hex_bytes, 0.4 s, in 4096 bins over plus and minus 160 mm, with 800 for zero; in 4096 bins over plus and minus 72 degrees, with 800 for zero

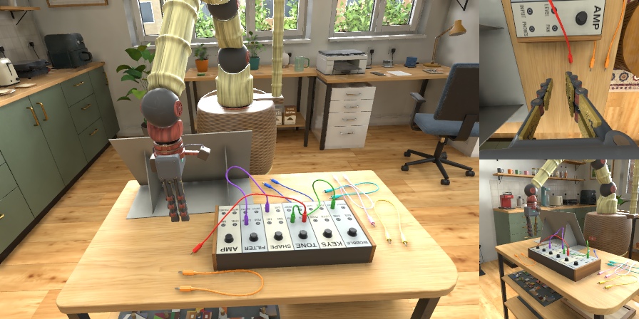R -171 450 563, 1 100 1, 5 1 -100, 26. Base. Camera 576, -2 48 88, 100 4 0

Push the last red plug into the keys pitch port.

8A88DF97081E97972ECCD800800800
